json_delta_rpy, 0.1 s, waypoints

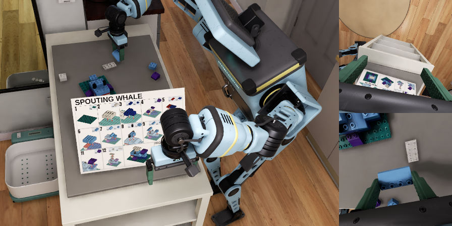R 471 -446 131, -1 0 -100, 13 -99 0, 62. L 583 395 380, 0 0 -100, 100 -10 0, 110. Base. Camera 872 918 1296, -30 -60 -74, -92 39 6

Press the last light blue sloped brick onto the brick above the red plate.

{"right": {"position": {"x": 14.8, "y": 16.7, "z": 1.2}, "rotation": {"roll": 0.1, "pitch": -0.3, "yaw": 10.5}, "grip": 0.47}, "left": {"position": {"x": 0.1, "y": 0.5, "z": 0.0}, "rotation": {"roll": -0.4, "pitch": 0.2, "yaw": 0.0}}, "base": {"forward": 0.0, "left": -0.1, "turn_left": 0.0}}
